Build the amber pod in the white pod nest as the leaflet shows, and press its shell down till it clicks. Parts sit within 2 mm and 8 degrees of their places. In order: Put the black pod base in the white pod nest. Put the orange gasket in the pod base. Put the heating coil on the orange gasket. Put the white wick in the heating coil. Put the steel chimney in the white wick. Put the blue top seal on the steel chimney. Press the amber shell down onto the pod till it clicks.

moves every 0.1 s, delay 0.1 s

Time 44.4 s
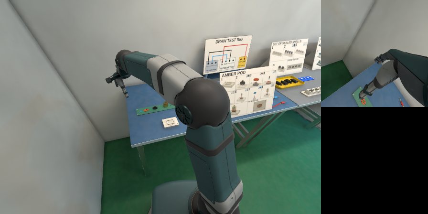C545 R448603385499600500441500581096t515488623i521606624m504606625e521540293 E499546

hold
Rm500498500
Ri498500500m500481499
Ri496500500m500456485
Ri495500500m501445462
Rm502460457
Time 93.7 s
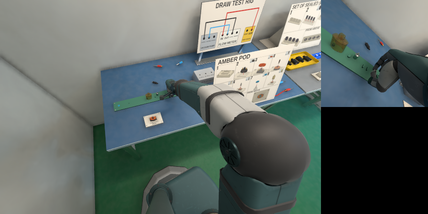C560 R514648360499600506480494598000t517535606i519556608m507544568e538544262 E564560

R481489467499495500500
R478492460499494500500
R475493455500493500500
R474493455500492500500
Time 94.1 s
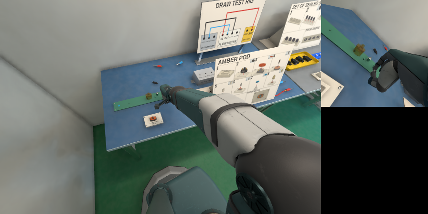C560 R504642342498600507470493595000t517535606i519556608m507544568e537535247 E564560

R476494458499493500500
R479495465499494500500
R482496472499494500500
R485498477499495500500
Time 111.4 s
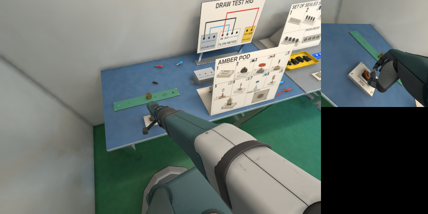C560 R491642320497600500461499592002t517533607i518557608m507544568e536531236 E564560

R500502500498500499500
hold
R500501500
R500501499
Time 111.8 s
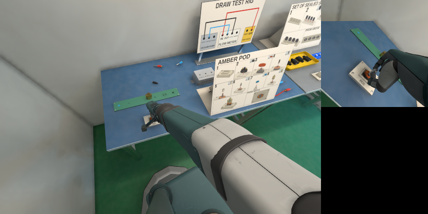C560 R491643320499600497460502592002t517533607i518557608m507544568e535531237 E564560

R500501499
R500502499502500501500
R501502499504500502500
hold
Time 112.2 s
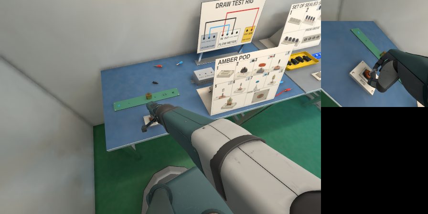C560 R491644320498600499460500592002t517533607i518557608m507544568e535531236 E564560

hold
hold
hold
R500500500
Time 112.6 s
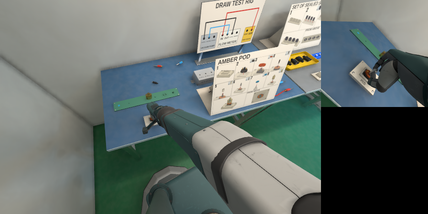C560 R492644320497600500460498592002t517533607i518557608m507544568e535531236 E564560

hold
hold
R500501499504500502500
R500503498508500504500
R500504498506500503500
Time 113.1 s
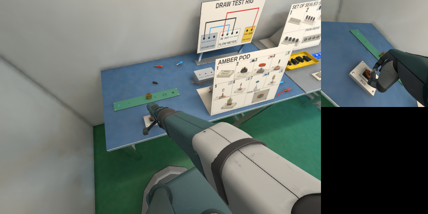C560 R491644320494600506460492591002t517533607i518557608m507544568e536531236 E564560

R500505500
R500506500
R500505500
hold
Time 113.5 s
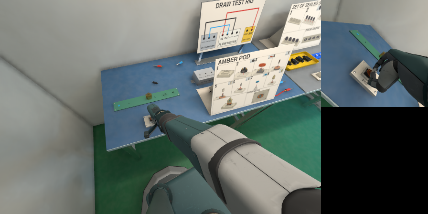C560 R491646320493599508461490591002t517533607i518557608m507544568e535532237 E564560

hold
hold
hold
hold
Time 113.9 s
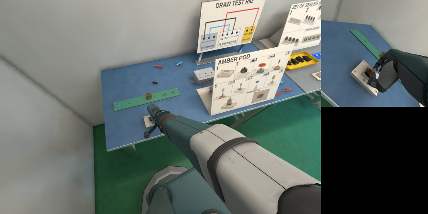C560 R491647320493599508461490591002t517533607i518557608m507544568e535532238 E564560

hold
Rt500501499
Ri500499499
Rt500499500i500501500
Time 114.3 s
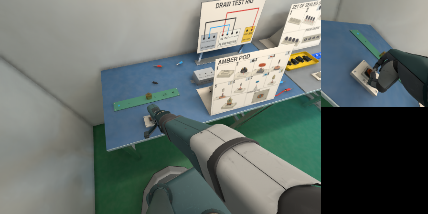C560 R491647320493599508461490591002t517533607i518557608m507544568e535532237 E564560

Rt500497500i500503500
Rt500495502i500504500
Rt500492500i499509500m500500502
Rt500496500i499507500m500500504
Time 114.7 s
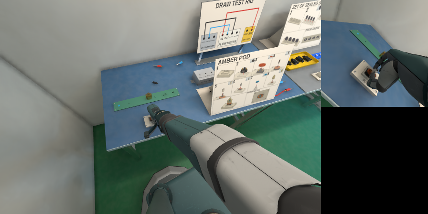C560 R491647320493599508461490591008t517529608i518561608m507544569e535532237 E564560

Rt500499499m500500504
Rm500500503
hold
Rm500500501
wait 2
R500494500m500500501
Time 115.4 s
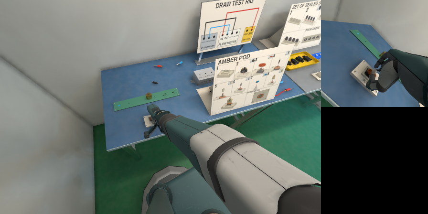C560 R491647320493599508461490591013t517527607i517567608m507544574e535532237 E564560

R499488501
R491482504500498500500
R481480509499496499500
R472486513499495499500
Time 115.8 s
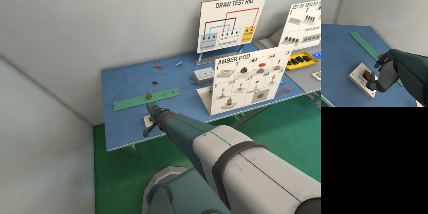C560 R490642321493599508460490591013t517527607i517567608m507544574e535531235 E564560

R465493517499495499500
R458498521498494499500
R452499523499493499500
R450500523499493499500
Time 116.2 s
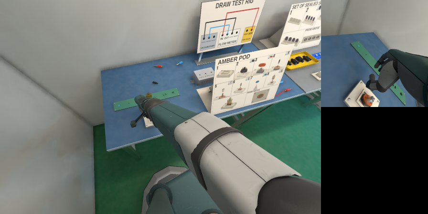C560 R475638328495600505452493588013t517527607i517567608m507544574e530534241 E564560

R450500523499494499500
R453500522499495499500
R457502519499495499500
R466509515500496499500
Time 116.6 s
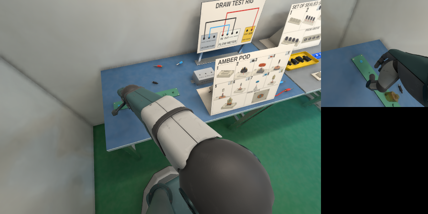C560 R452638339498600502443497582013t517527607i517567608m507544574e516546254 E564560

R476516510500497499500
R488516505500499500500
R495512501
R499506500
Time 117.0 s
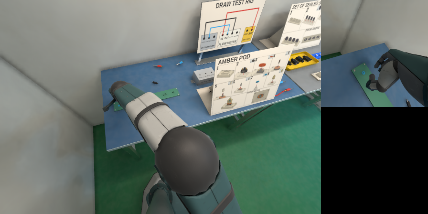C560 R444644343499600501440499580013t517527607i517567608m507544574e512552258 E564560

R500502500500500500500
hold
hold
hold
B496500500
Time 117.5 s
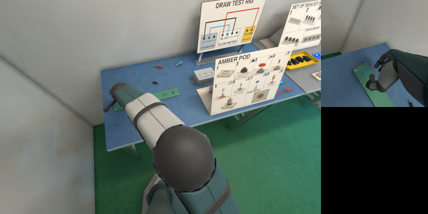C560 R443645343499600501440499580013t517527607i517567608m507544574e511552259 E564560

B492500500
B492500500
hold
hold
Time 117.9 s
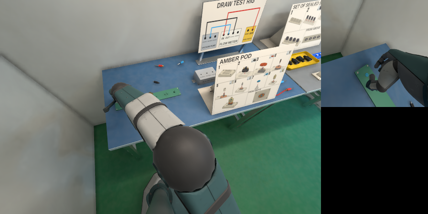C560 R443645343499600501440499580013t517527607i517567608m507544574e511552259 E564560

hold
hold
R500503500t500501499i500499499
R500506500t500501500
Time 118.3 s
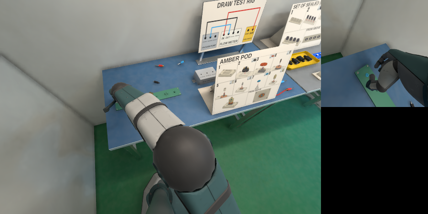C560 R443645343499600501440499580013t517527607i517567608m507544574e511553259 E564560

R499506500i500499500
R499504500
hold
hold
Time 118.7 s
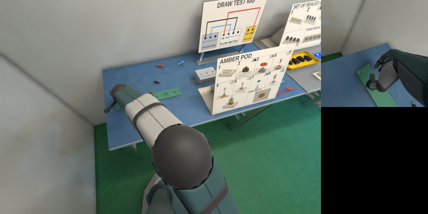C560 R443648343499600501440499580012t518528607i517566608m507544574e510554260 E564560

hold
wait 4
R501508499
R501515499499500499500
R500515500
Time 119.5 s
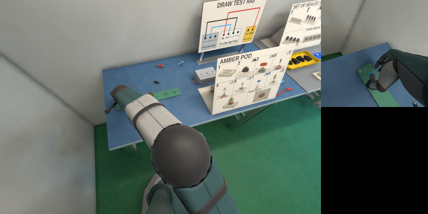C560 R443651343500600500440500580012t518528607i517566608m507544574e510555261 E564560

R500511500
R500506500
hold
hold
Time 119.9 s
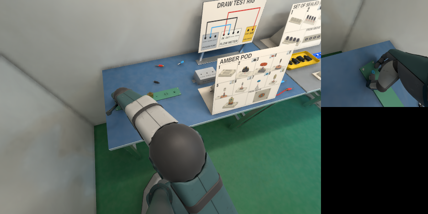C560 R443654343500600500440500580012t518528607i517566608m507544574e509556262 E564560

Rt500504500i500495500
hold
Rt500504500i501495500
Rt500503500i501495501
hold
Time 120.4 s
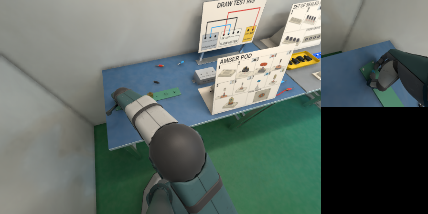C560 R443654343500600500440500580005t518532607i518560607m507544574e509556262 E564560

Rt500502500i500495500
Rt500503500i500495500
Ri500495500
Rt500499499i500499499
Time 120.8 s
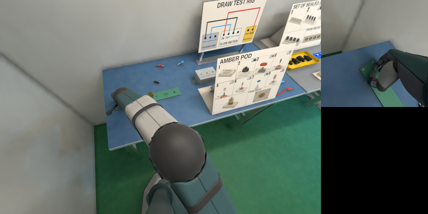C560 R443654343500600500440500580000t517534607i519556608m507544574e509556262 E564560

Rt500501498i500498498m500500498
Rm500500497
Rt500503499m500500497
Ri500497500m500500497
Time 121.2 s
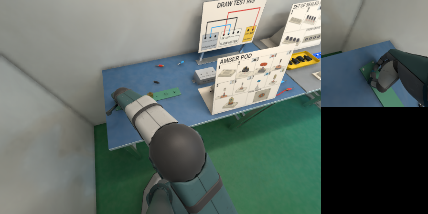C560 R443654343500600500440500580001t517534606i519555607m507544572e509556262 E564560

Rm500500497
hold
R500500500
R501495499
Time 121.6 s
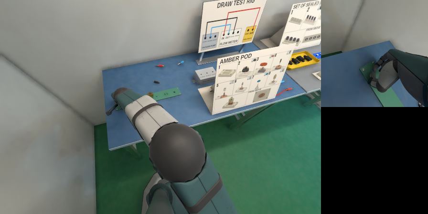C560 R443654343500600500440500580001t517534607i519555608m507544569e509556262 E564560

R503490499
R510485496500501500500
R518485492500502500500
R524487489500502500500
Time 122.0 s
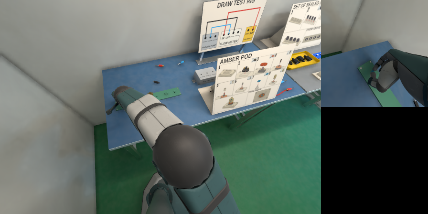C560 R446649342500600500441500581001t517534607i519555609m507544569e511553260 E564560

R528490488500503500500
R535490485499504500500
R542489482499505500500
R546489481499505500500
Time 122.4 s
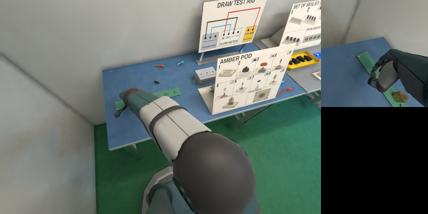C560 R460644336499600500445500584001t517534607i519555609m507544569e518544253 E564560

R547489480499506499500
R545489481499506499500
R542490482499506499500
R535492486499505499500
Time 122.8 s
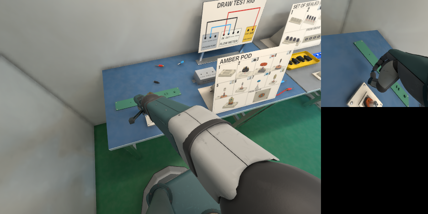C560 R479640327499600500453500588001t517534607i519555609m507544569e529535243 E564560

R528494490499504499500
R523496492499504499500
R519498493499504500500
R515501495
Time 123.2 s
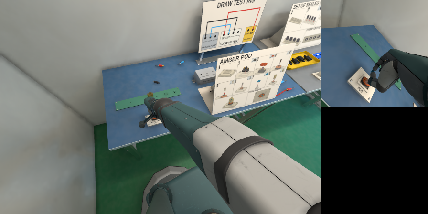C560 R490637322499600499459501591001t517534607i519555609m507544569e535531236 E564560

R510504496
R505505498499501499500
R502504500
R501502501500500500500
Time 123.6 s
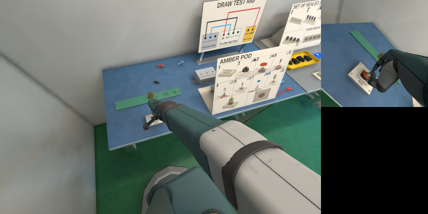C560 R494639321500600498461502592001t517534607i519555609m507544569e537530234 E564560

R501501500t501502499i501497498m500500499
hold
hold
hold
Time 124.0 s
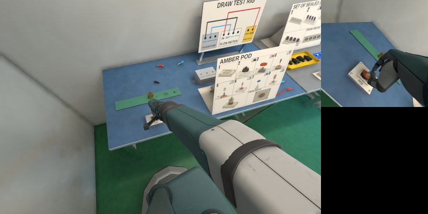C560 R494640321500600498461502592001t518534607i519555608m507544568e537530235 E564560

hold
hold
R500500500502500501500
R500500500504500502500
R500500500505500502500
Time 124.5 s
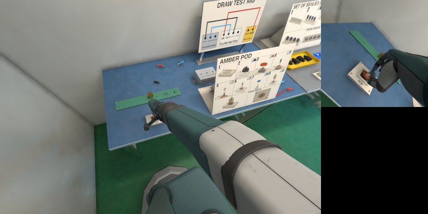C560 R494640321499600500461499592001t518534607i519555608m507544568e537530234 E564560

R500501500504499501500
hold
R500501500501500500500
R500504500
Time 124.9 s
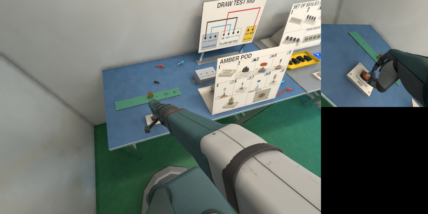C560 R494640321497600505460495591001t518534607i519555608m507544568e537530234 E564560

R500506500
R500504500
R500502500
hold
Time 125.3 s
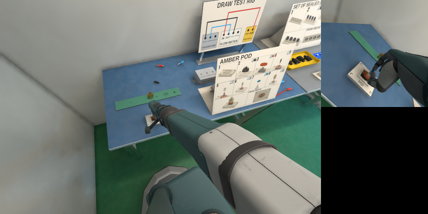C560 R494642321497600505460494591001t518534607i519555608m507544568e537531235 E564560

hold
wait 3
Rt500501500i500499500m500500501
Rt501496506i498509510m499499511
Rt497478517i498528518m498509537
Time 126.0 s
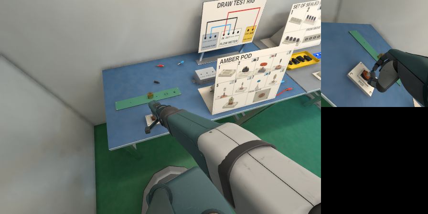C560 R494642321497600505460494591001t518534607i519555609m507543569e537531235 E564560

Rt497462516i502544514m498537552
Rt500464509i506539504m500560542
Rt500476500m501552519
Rt499489498i504508498m502528503
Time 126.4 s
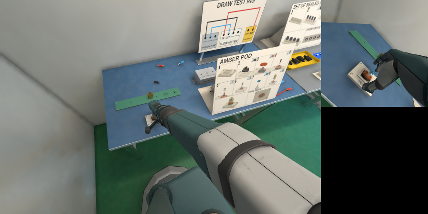C560 R494642321497600505460494591072t516499625i520598626m505576623e537531235 E564560

Rm501511499
hold
Rt500499500
Rt500499500
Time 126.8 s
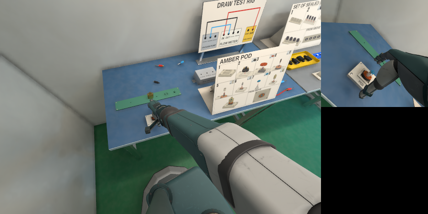C560 R494642321497600505460494591096t515489623i524606624m506606625e537531235 E564560

hold
hold
R500493499t500504501i500494501m500495500
R500486500t500512501i500484501m500487500
R500477502499501501500i500485501m500487500
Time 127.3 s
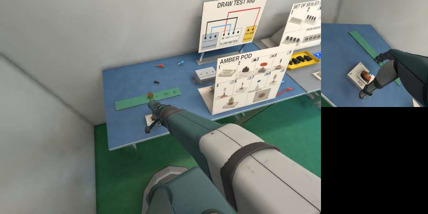C560 R494640321497600505460494591096t515490624i524601625m506603625e537530234 E564560

R499471506499503501500t500513500i500488500m500488500
R496473519498504502500t500512500i500488500m500488500
R494481532498505502500t500513500i500488500m500488500
R492492542498505502500t500513500i500488500m500488500
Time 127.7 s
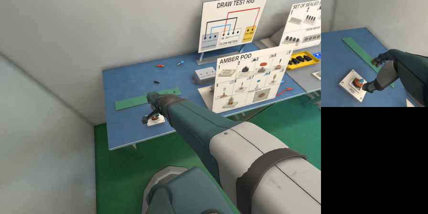C560 R492629327495600503464496593062t515507624i524583625m506586625e538529231 E564560

R491497546498506502500t500511500i500495500m500488500
R490500547498506503500t500509500i500495500m500495500
R491503545499505503500t500502500i500496500m500495500
R494510535499505502500t500503500i500497500
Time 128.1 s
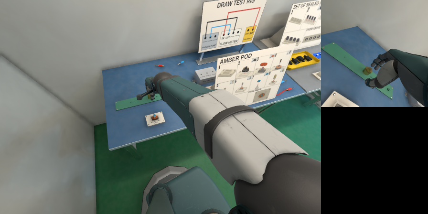C560 R488628347492600499473498596039t515520624i524574625m506574625e534535245 E564560

R496517524499504502500t500501500m500499500
R498517512500503502500t500504500i500498500m500498500
R500513504500502501500t500501500i500499500m500499500
R501507500500501501500t500503500i500498500m500498500
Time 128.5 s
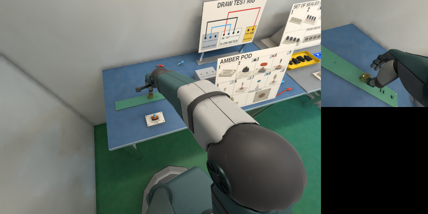C560 R486634355489599498478500597034t515522624i524571625m506572625e530542255 E564560

R500504500t499500500i500501500m501500500
R500503500t500499500
Rt500499500m500501500
hold
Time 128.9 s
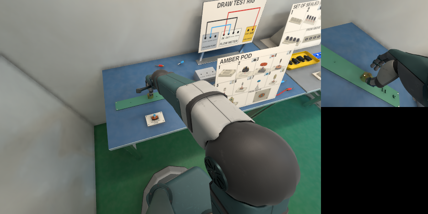C560 R486636356489599498478500598034t515522624i524571625m507571625e530543257 E564560

hold
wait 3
R500506500500499499500
R500512500
R500515500501499499500
